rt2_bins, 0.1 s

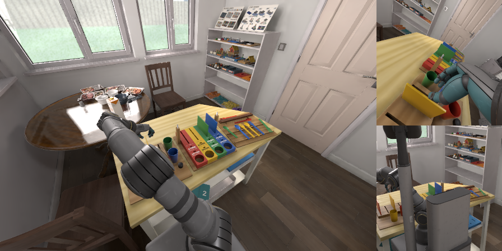R 545 20 186, 25 -8 -96, -10 -99 5, 22, tips 13 22 104, 18 56 106, 3 57 105. Base. Head -33 39. Camera 11 112 661, 65 -43 -63, -55 -83 0

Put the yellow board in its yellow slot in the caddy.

0 128 128 123 128 128 128 185 128 128 128 128 128 128 128 128 128 128 128 128 128 128
